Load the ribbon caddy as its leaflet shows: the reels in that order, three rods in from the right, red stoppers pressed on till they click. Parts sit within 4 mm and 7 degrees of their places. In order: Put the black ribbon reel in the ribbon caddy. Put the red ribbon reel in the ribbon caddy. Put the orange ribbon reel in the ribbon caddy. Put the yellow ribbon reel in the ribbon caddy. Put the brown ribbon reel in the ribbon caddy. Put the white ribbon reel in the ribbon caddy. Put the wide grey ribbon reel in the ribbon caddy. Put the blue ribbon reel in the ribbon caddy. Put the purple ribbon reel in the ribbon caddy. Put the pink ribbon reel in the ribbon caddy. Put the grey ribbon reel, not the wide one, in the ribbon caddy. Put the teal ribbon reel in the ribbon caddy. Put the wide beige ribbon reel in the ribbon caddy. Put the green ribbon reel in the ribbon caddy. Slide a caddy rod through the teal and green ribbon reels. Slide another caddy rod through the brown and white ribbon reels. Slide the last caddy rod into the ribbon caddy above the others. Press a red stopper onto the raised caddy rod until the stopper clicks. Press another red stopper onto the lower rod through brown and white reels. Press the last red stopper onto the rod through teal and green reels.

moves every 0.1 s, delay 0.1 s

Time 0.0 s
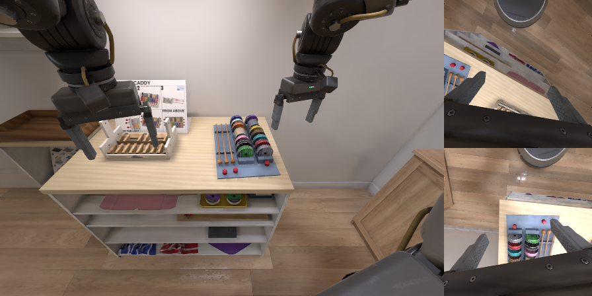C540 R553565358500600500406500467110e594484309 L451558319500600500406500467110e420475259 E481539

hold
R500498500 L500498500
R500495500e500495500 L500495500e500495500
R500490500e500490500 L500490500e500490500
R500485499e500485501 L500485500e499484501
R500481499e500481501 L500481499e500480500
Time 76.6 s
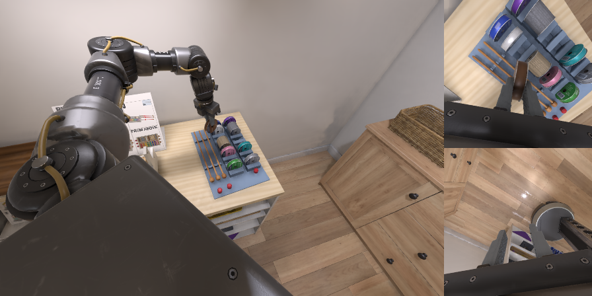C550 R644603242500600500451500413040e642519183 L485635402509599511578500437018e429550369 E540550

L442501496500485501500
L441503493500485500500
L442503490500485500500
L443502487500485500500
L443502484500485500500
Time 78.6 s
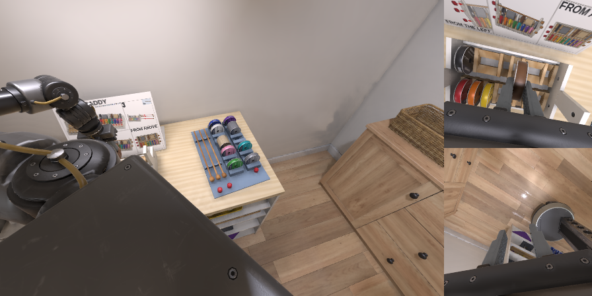C550 R644602242500600500451500413040e642518183 L385638364496599513596500526018e364549304 E540550

hold
L500500500
L500501499500499500500
L499509499
L499518500
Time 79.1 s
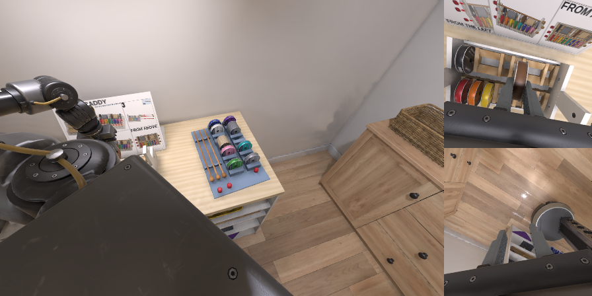C550 R644602242500600500451500413040e642519183 L385640364496599513596500527018e363549304 E540550

L500526501
L500530500
R500500500 L500529499e501510507
Re501501500 L499525500e502510506
L500522500
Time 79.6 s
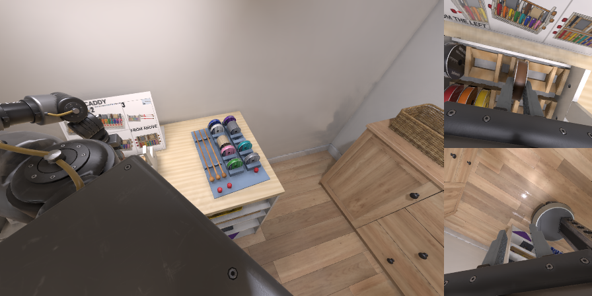C550 R644602242500600500451500413040e642518182 L385653364496599513596500527018e364552307 E540550

L500519499
L500514499
L500509500
hold
L500501500
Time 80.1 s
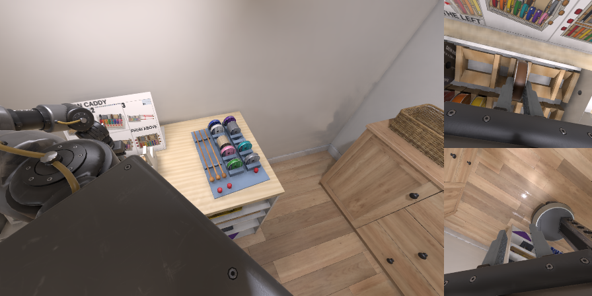C550 R644603242500600500451500413040e642519182 L385661364496599513596500527018e365555310 E540550

hold
hold
L500500500500500500515
L500500500500500500505
hold
hold
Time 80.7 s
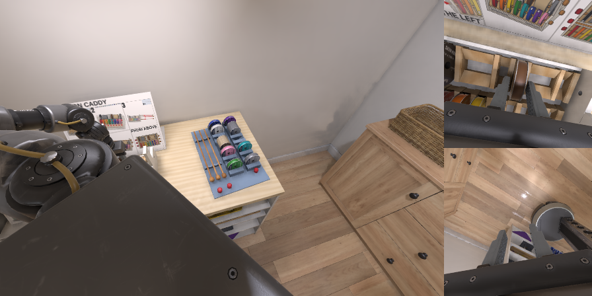C550 R644603242500600500451500413040e642519183 L385661364496599513596500527023e365555310 E540550

hold
hold
L500494500
L500484500
L501477500500502500500
L502475500500506500500e497494492
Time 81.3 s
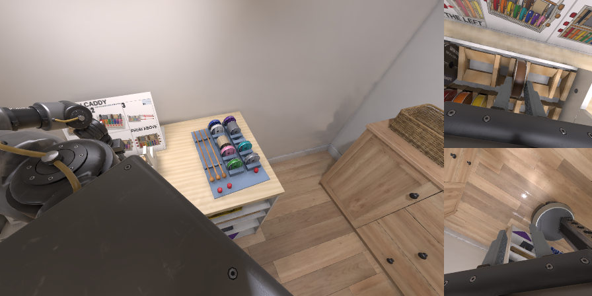C550 R644603242500600500451500413040e642519183 L385656364496599514596500526023e365554308 E540550

L508476504500511500509e499497497
L517479509500516500500
L528484516500518500500
L538489521500519500500
L546493525499518500500
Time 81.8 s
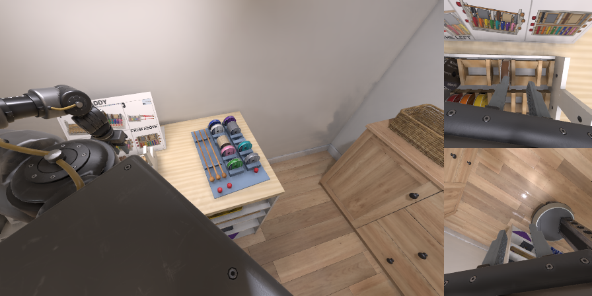C550 R644603242500600500451500413040e642519183 L395646369500599514600500500032e366552313 E540550

L549497527500516500500
L550500527500515500500
L550502527500516500500
L550503527500516500500
L550503527500517500500
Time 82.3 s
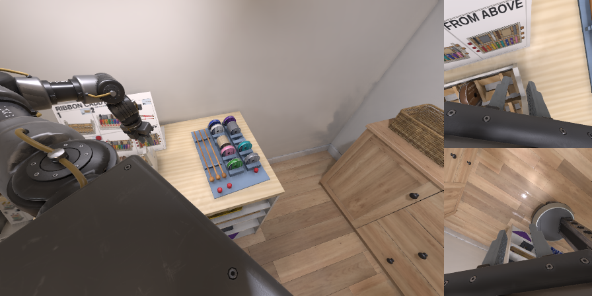C550 R644603242500600500451500413040e642519183 L420646383504599513596500472032e378553334 E540550

L551503527500518500500
L550503526500518500500
L550504526500518500500
L550503527500518500500e539504533
L550503527500518499500e543502533
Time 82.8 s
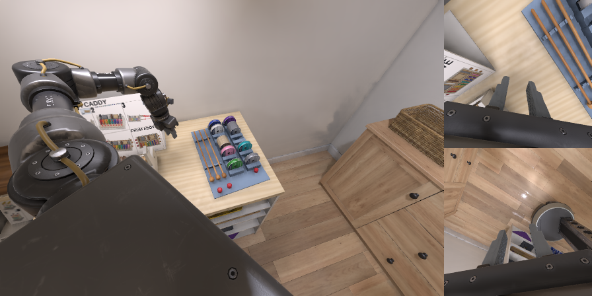C550 R644603242500600500451500413040e642519183 L443648395507599511584500446032e393556350 E540550

L550502528501518499500
L550503526501518500500
L550503526501518500500
L549504526500518500500
L550503527500518500500
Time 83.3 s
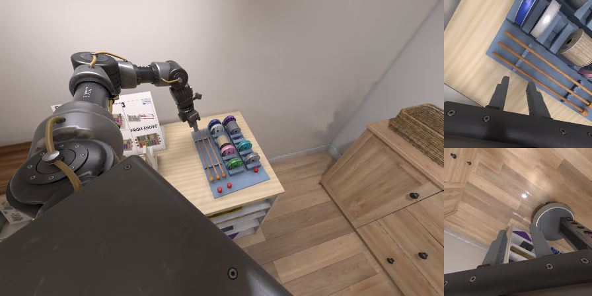C550 R644602242500600500451500413040e642519183 L471649410511599508561500420032e421558367 E540550

L549503526501518500500
L547503525501517500500
L540503521501514500500
L529502515500510500500
L517500509500506500500
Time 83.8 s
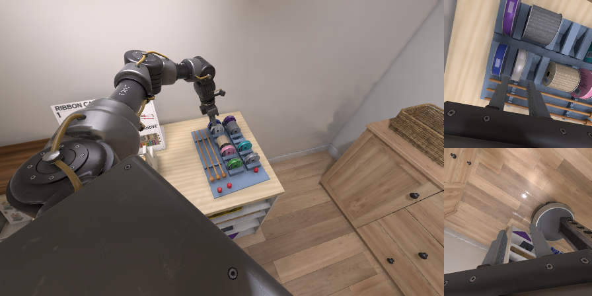C550 R644602242500600500451500413040e642519182 L492651421513599505538500407032e448560372 E540550

L507500504501503500500
hold
hold
hold
L499508501
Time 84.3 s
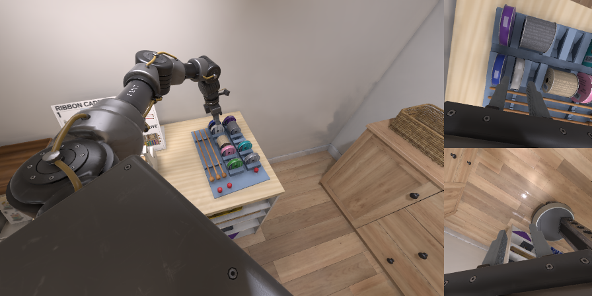C550 R644602242500600500451500413040e642519183 L494651422513599505535500406032e451560373 E540550

L499517501
L499523500
L500523500
L500519500
L500512500
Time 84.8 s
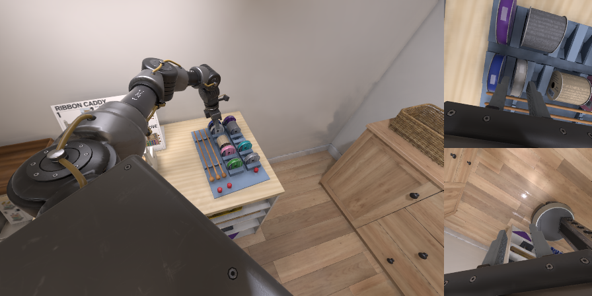C550 R644602242500600500451500413040e642519182 L494660423513599505535500406032e454566372 E540550

L500506499
hold
hold
L500499500499501500478
hold
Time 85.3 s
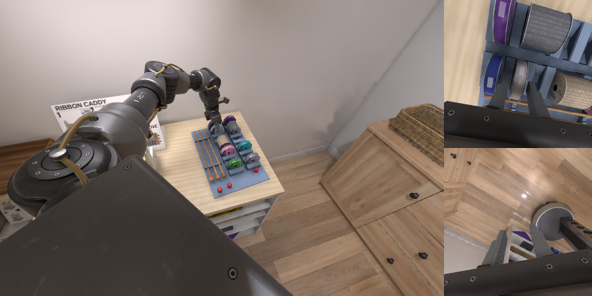C550 R644602242500600500451500413040e642519183 L494662423513599505535500406032e455567372 E540550

L500500501500500500500
hold
hold
L500500500
L500498500
L500489500
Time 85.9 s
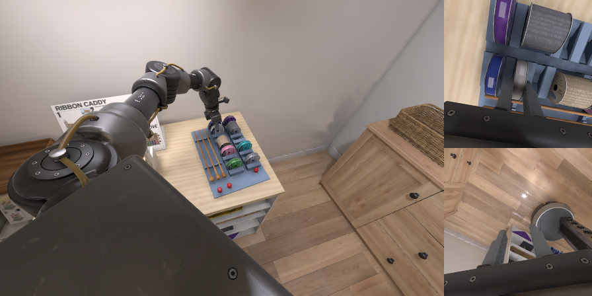C550 R644602242500600500451500413040e642519183 L494662423513599505535500406018e455567372 E540550

L500478500
L499471499500497500500
L496469498500494500500
L489471494500488500500
L479475490500483500500
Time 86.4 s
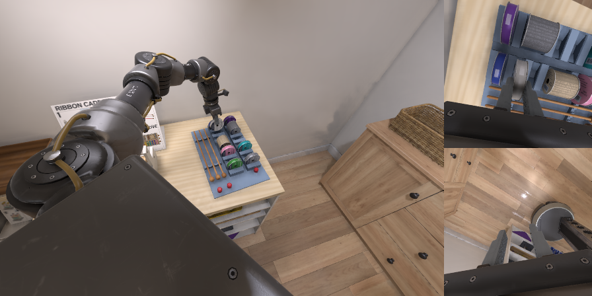C550 R644602242500600500451500413040e642519183 L493650422513599506540500408018e451561373 E540550

L466480483499481500500
L456485477499481500500
L449489474500483500500e440492485
L446493472500484499500e439493481
L447496471499485499500
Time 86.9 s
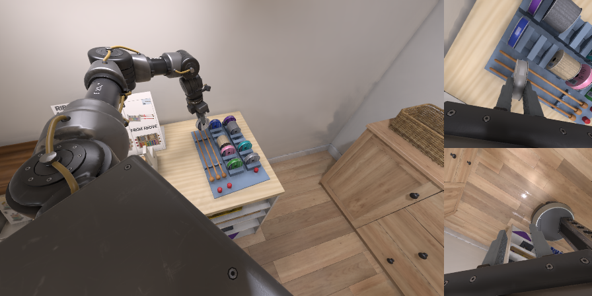C550 R644602242500600500451500413040e642519183 L471642411510599510569500427018e420555366 E540550

L446498471499484500500
L447498472499483500500
L446499472500482500500
L447499472500482500500
L446498472499482500500
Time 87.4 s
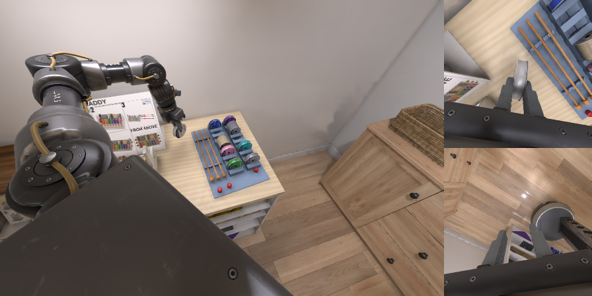C550 R644602242500600500451500413040e642519182 L444641396507599513587500451018e394555351 E540550

L447498472499482500500
L446498472500482500500
L446498472500482501500
L446498472499482500500
Re500499500 L446498472499481500500e472499456
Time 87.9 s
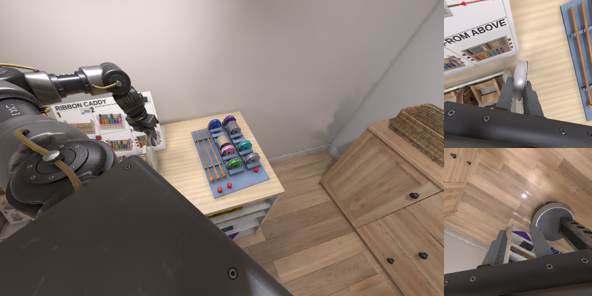C550 R644602242500600500451500413040e642519183 L419640384503599514598500478018e378554335 E540550

L446499471500481500500
L447499472500482500500e478492455
L447499472500482501500
L449498473500483501500
L451498474500483500500
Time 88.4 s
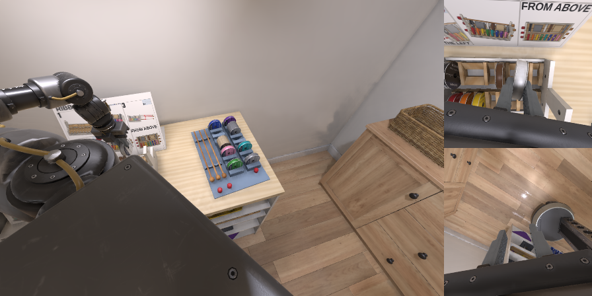C550 R644603242500600500451500413040e642519183 L392640370499599514600500510018e366551312 E540550

L461498479500487500500
L473499485500491500500
L486500493500495501500
L495500498
hold
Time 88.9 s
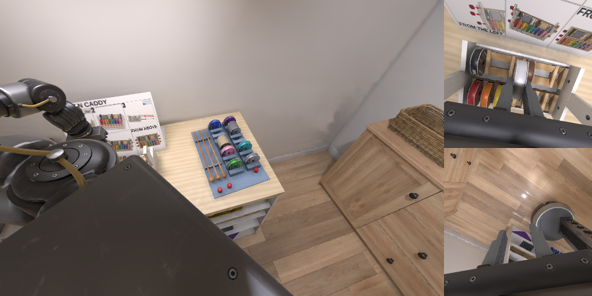C550 R644603242500600500451500413040e642519183 L377639362496599514596500527018e362548299 E540550

hold
hold
L500509500e500507501
L501519500500501499500e500512502
L501527500
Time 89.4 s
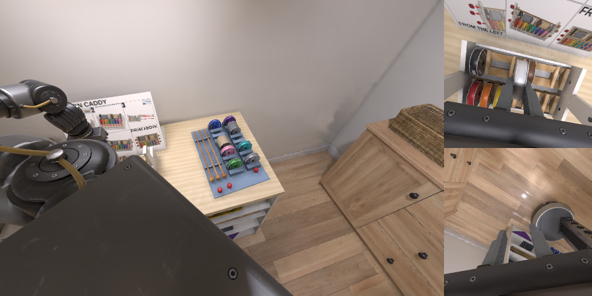C550 R644602242500600500451500413040e642519183 L377642362496599514596500527018e362550299 E540550

L500530500
L500530500
L500526500
L500522500
L500518500
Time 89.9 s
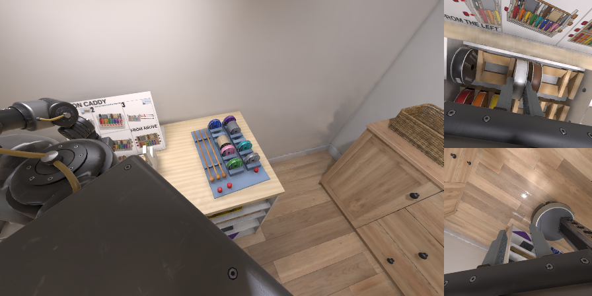C550 R644602242500600500451500413040e642519182 L377656362497599514596499527018e363554303 E540550

L500514500
L500509499
L500504499
L500501500
Le500504499
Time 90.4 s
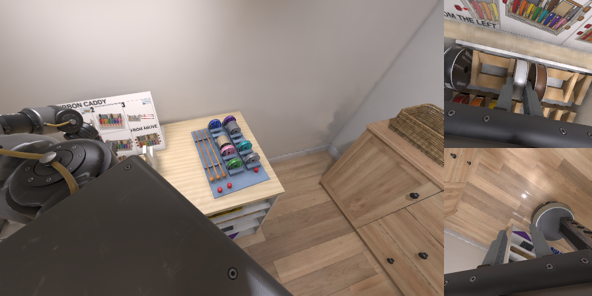C550 R644602242500600500451500413040e642519183 L377660362497599514596499526018e364556305 E540550

hold
hold
hold
L500500500500500500514
L500500500500500500505
hold
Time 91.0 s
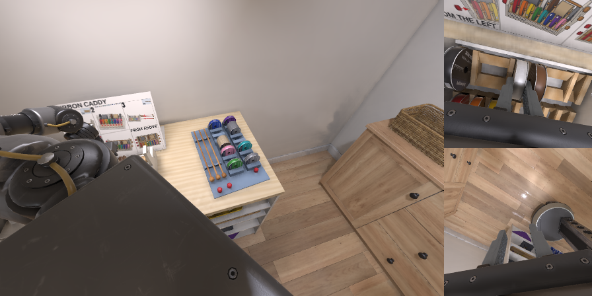C550 R644602242500600500451500413040e642519183 L377660362497599514596499527023e363557304 E540550

hold
hold
hold
L500494500
L500484500
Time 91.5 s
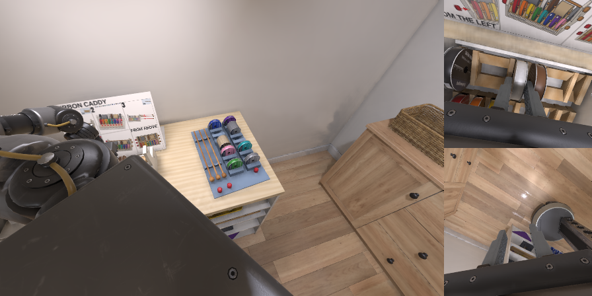C550 R644602242500600500451500413040e642519183 L377660362497599514596499526023e363557304 E540550

L501473500500502500500
L504464501501507500500
L511461505502512499540e498489490
L520462510502516499540
L533468516502518499540
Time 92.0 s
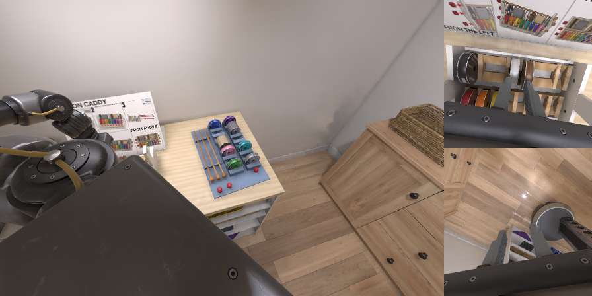C550 R644602242500600500451500413040e642519183 L381643364500599516599498512032e362551300 E540550

L543478521502519499540
L551488524502518498500
L553496525502516498500e512505536
L554501525502514499500e516509540
L554504525502514499500
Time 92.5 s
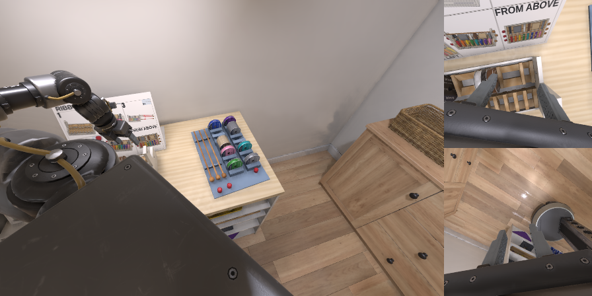C550 R644603242500600500451500413040e642519183 L403637374506598519599496485072e365551311 E540550

L554506524502514499500
L553506524502514499500
L553507524502514499500
L553507525502514498500
L554506525502515498500
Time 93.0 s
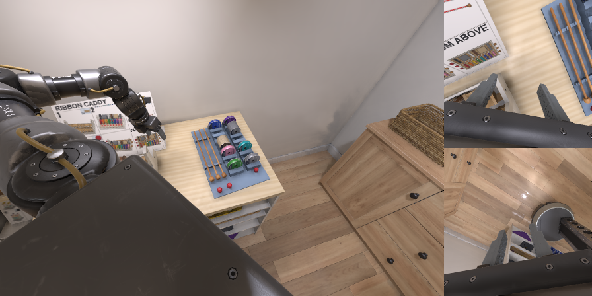C550 R644602242500600500451500413040e642519183 L430640386512597519592496462072e377553332 E540550

L554506524502515499500
L553506524502514499500
L552507524502514499500
L552507524503514499500e539504532
L553506523503514499500
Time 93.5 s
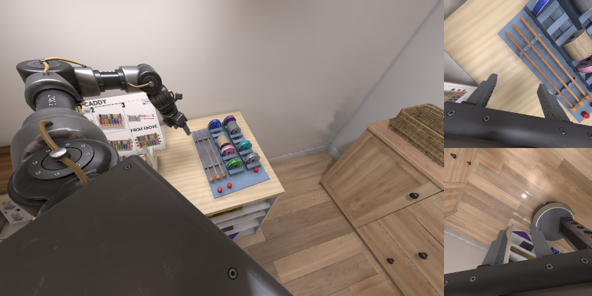C550 R644602242500600500451500413040e642519183 L457643399519596518579496439072e394557351 E540550

L553505524503514499500
L553507523502514499500
L553507524502515499500
L553507524502515498500
L553506523502514498500
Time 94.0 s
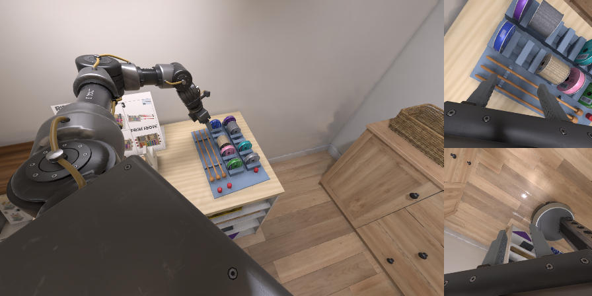C550 R644602242500600500451500413040e642519183 L484647411525595516561497421072e417559365 E540550

L552506523503514499500
L551506523503514499500
L549506522502513499500
L543505519502511499500
L533503515502508499500
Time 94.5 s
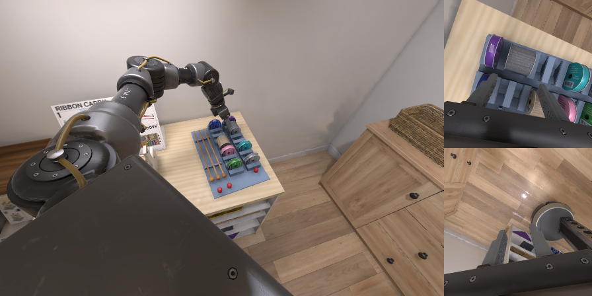C550 R644602242500600500451500413040e642519183 L510650422531594512540498408072e445563372 E540550

L519501509502505500500
L507500503501502500500
L501500501
L499500500
hold
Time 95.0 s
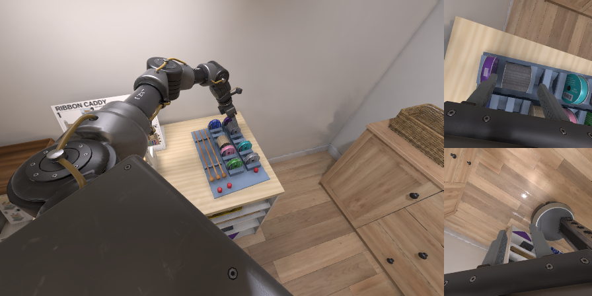C550 R644602242500600500451500413040e642519183 L517651426532594511534500406072e458564372 E540550

L500501500
L500509500
L500517500
L499523500
L500523500
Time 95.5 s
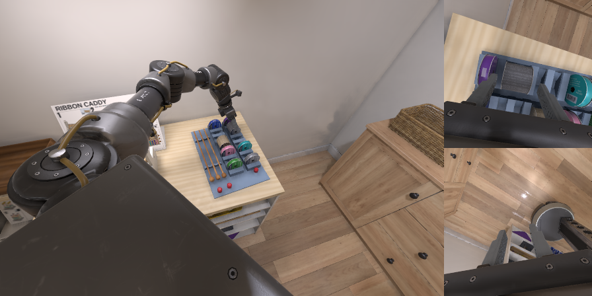C550 R644602242500600500451500413040e642519183 L517656426532594511534500406072e459567372 E540550

L500519500
L500512500
L500505500
hold
L500500500
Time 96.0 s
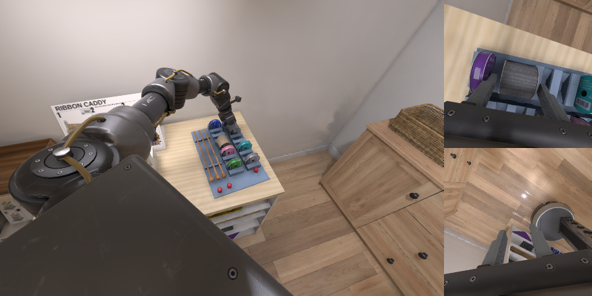C550 R644602242500600500451500413040e642519183 L517662426532594511534500406072e462572371 E540550

L500500500501500499478
hold
L500500500500500500500
hold
L500498500
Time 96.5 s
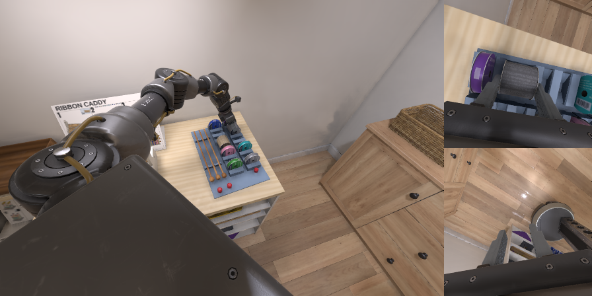C550 R644602242500600500451500413040e642519183 L517663426532594512534500406058e461572371 E540550

L500489500
L500478500500500500504
L499471499499498500500
L496469498498495501500
L486471494497490502500
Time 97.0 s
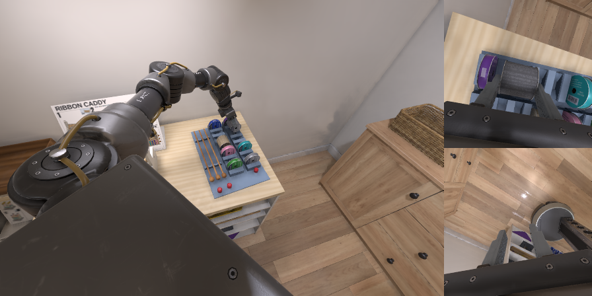C550 R644602242500600500451500413040e642519183 L517654425532594512536499407058e459567372 E540550

L474473489496485502500e467480503
L460479484495483502500
L450485479494485502500
L446491477495487502500
L445494477496488502500
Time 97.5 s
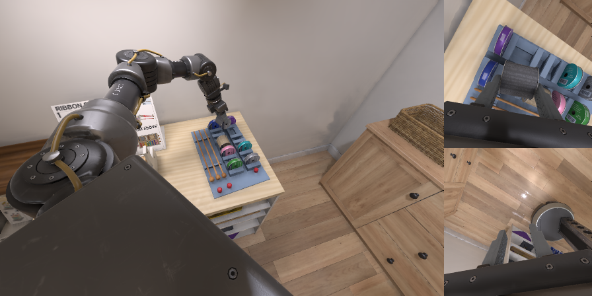C550 R644602242500600500451500413040e642519183 L497643417525596512560495420058e435558371 E540550

L446497477496488502500
L445498476495488502500
L446499476495487502500
L446499476495486502500
L445499476495486502500
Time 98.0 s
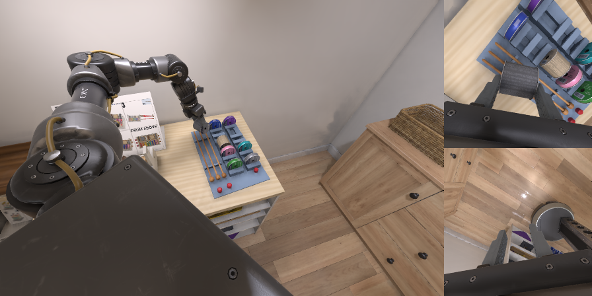C550 R644602242500600500451500413040e642519183 L469641405519598510576492436058e410557362 E540550

L445499476495486503500
L446499476495486503500
L446499476496486503500
L446499476496486502500
L446498476495486502500
